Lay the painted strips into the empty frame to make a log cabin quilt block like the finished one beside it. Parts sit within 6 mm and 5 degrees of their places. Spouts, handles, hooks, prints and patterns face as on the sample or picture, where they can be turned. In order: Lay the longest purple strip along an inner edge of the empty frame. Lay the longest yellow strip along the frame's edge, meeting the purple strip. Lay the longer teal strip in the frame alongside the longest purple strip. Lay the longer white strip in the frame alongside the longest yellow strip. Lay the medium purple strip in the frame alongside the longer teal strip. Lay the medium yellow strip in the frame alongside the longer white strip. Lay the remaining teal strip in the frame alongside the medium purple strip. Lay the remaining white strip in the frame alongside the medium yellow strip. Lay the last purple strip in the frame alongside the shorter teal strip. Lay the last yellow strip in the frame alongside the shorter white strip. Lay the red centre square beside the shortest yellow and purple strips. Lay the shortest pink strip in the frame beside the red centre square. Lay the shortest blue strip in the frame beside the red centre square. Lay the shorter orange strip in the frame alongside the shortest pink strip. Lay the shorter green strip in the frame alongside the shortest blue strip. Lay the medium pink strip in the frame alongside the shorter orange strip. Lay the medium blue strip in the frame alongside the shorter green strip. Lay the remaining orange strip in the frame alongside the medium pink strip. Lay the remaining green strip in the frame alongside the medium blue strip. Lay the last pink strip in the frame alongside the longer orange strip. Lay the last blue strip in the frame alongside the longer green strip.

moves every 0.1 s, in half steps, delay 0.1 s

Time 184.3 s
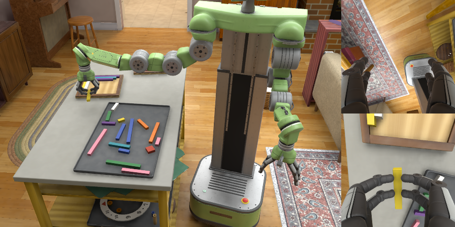C534 R384740659499600500599501512012t518485630i518513630m482513630r482485630e461686644 L611753508500600500414500551126t518574647i518426647m482426647r482574647e627710578

B450472469
B457476473
B467482478
B479489486
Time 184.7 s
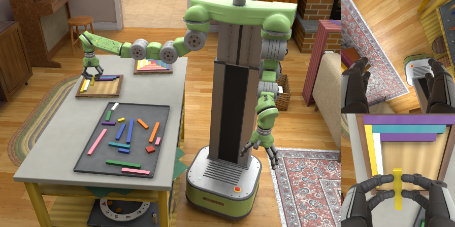C534 R382740700500600500600500503012t518485630i518513630m482513630r482485630e458686679 L595752529501600499419501558126t518574647i518426647m482426647r482574647e617710598

hold
hold
hold
R502498496
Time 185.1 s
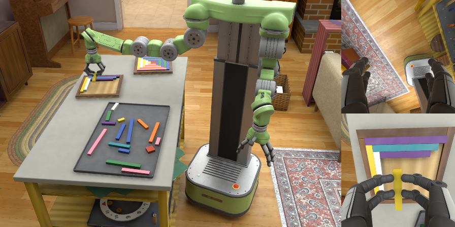C534 R383740706499600500600501502012t518485630i518513630m482513630r482485630e458686688 L594753532500600499420501560126t518574647i518426647m482426647r482574647e615710604

hold
hold
hold
hold
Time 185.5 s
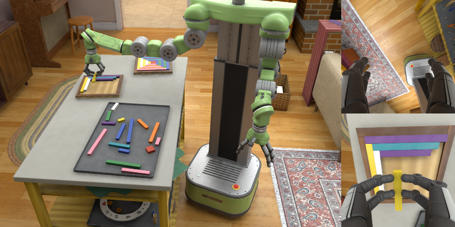C534 R383740707500600500600500502012t518485630i518513630m482513630r482485630e458686688 L593752533500600499420501560126t518574647i518426647m482426647r482574647e615710604

Rt500504497i500495498m500494497r500509495
hold
hold
R496502504500500504500
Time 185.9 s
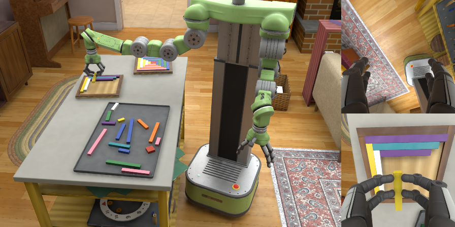C534 R383740706500600500600500502012t518486629i518514630m482514630r482486630e458686688 L593753532500600500420500560126t518574647i518426647m482426647r482574647e615710604

R489508507499500508500
R481516510499500512500
R475522513500500516500
R475526511500500516500
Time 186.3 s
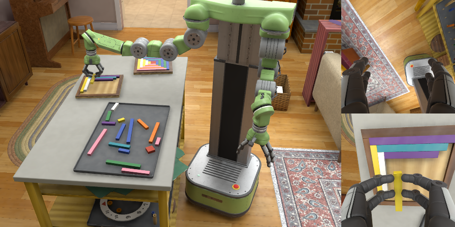C534 R379742708494600500600506502012t518486629i518514630m482514630r482486630e458688689 L593753532500600500420501560126t518574647i518426647m482426647r482574647e615710604

R477528511500500514500
R483526508499500512500t500503498i500493496m500492496r500508496
R489526507499500508500
R496526502
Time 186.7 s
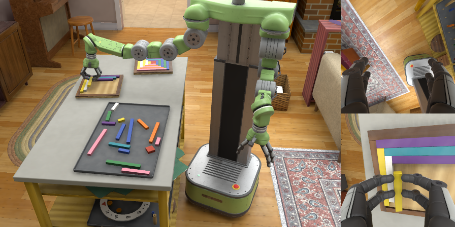C534 R374749709485599500599515502012t518486629i518514630m482514630r482486630e458692690 L593753532500600500420501560126t518574647i518426647m482426647r482574647e615710604

R500522500
R502518500500500502500
R500512504
R501508506
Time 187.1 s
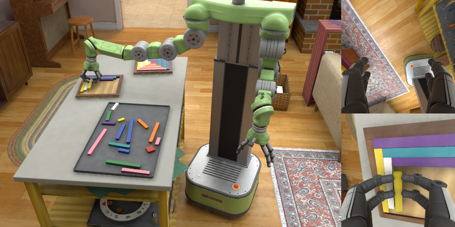C534 R374753710484599500599516502012t518486629i518514630m482514630r482486630e459694690 L593753532500600500420501560126t518574647i518426647m482426647r482574647e615710604

R499502508
R499498506
hold
hold
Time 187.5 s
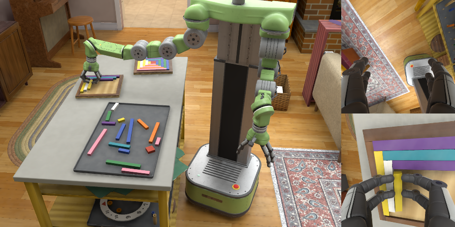C534 R373754711484599500599516502012t518486629i518514630m482514630r482486630e458692691 L593753532500600500420501560126t518574647i518426647m482426647r482574647e615710604

R501496508
R500498514
hold
hold
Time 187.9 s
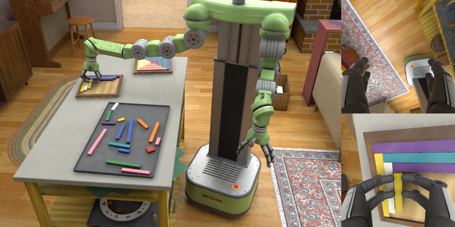C534 R373754712484599500599516502012t518486629i518514630m482514630r482486630e458691691 L593753532500600500420501560126t518574647i518426647m482426647r482574647e615710604

Rt500503499
hold
hold
R501496508
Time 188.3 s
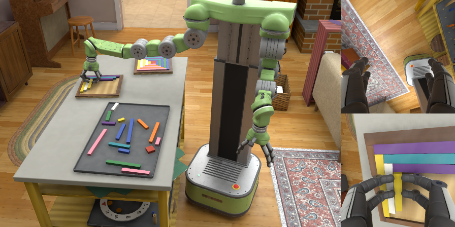C534 R373754712483599500599517502012t518486629i518514630m482514630r482486630e457691692 L593753532500600500420501560126t518574647i518426647m482426647r482574647e615710604

R501498512
R501496512
hold
R503498506r500508496
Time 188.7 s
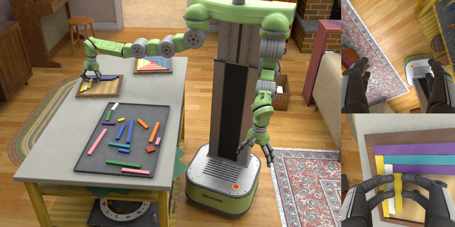C534 R372754713483599499599517502012t518486630i518514630m482514630r482486630e457690692 L593753532500600500420501560126t518574647i518426647m482426647r482574647e615710604

hold
hold
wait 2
Rt500502498i500495497m500494497r500506497
R502500502t500501499i500498499m500498499r500502499
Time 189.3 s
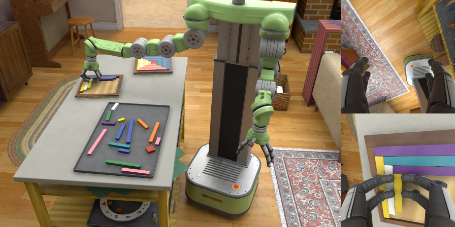C534 R372754714483599500599517502012t518486630i518514630m482514630r482486630e457690693 L593753532500600500420501560126t518574647i518426647m482426647r482574647e615710604

Rt500499500i500501500m500501500r500499500
R504496502t500498500
R504484502t500497500i500503500m500503500r500497500
R504472500t500497500i500504500m500503500r500497500
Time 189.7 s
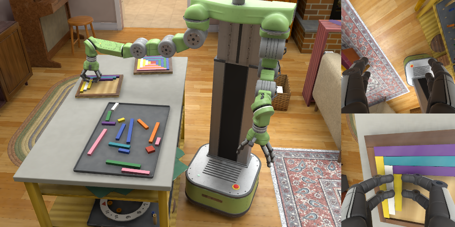C534 R373754714483599500599517502014t518484630i518514630m482514630r482485630e457690693 L593753532500600500420501560126t518574647i518426647m482426647r482574647e615710604

R507458491500498500500t500496500i500505500m500505500r500495500
R513450474500494500500
R522450449500488498500t500498501i500503501
R531456424500484498500
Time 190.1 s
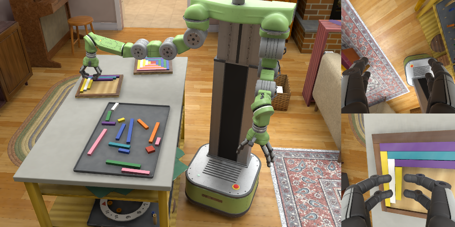C534 R374746711483599500598517505023t518480630i518519630m482519630r482480630e458691691 L593753533500600500420501560126t518574647i518426647m482426647r482574647e615710604

R542468396500478496500m500501500
R550478379501472494500
R551488371501470494500
R553494371500470496500
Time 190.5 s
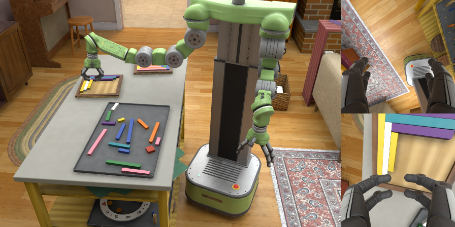C534 R382740689485599498597515521024t518480631i518520631m482520630r482480630e464698682 L593753532500600500420501560126t518574647i518426647m482426647r482574647e615710604

R553500373499470494500
R553500373501470494500
R553500373501470494500
R553500373502468496500
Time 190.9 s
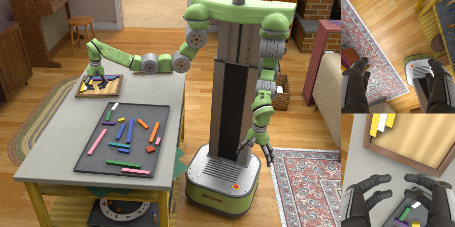C534 R393740662489599496590512541024t518480631i518520631m482520630r482480630e471704669 L593753532500600500420501560126t518574647i518426647m482426647r482574647e615710604

R552500375502468496500
R552498377502470496500
R552498379499472494500
R552498381502470496500
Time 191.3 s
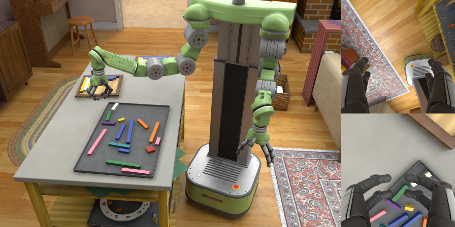C534 R403740636492600496580509560024t518480631i518520631m482520630r482480630e478705658 L593753532500600500420501560126t518574647i518426647m482426647r482574647e615710604

R552500381502470496500
R550498381502470498500
R551498383502470498500
R551498383502470498500
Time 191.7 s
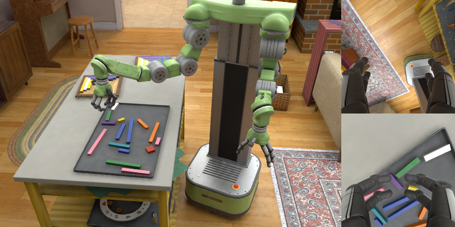C534 R413740611495600496565506576024t518480631i518520631m482520630r482480630e481704647 L593753532500600500420501560126t518574647i518426647m482426647r482574647e615710604

R549498383502472498500
R549498385502472498500
R549498385502470498500
R547496388502470498500
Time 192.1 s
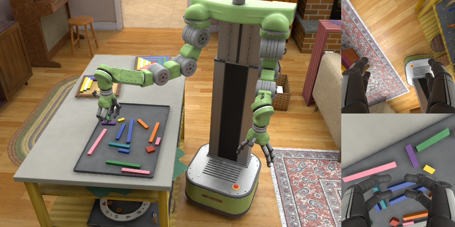C534 R424740587498600498548502588024t518480631i518520631m482520630r482480630e484701634 L593753532500600500420501560126t518574647i518426647m482426647r482574647e615710604

R542496396502474498500
R538498409500476500500
R528498430500482500500
R521498453500488500500
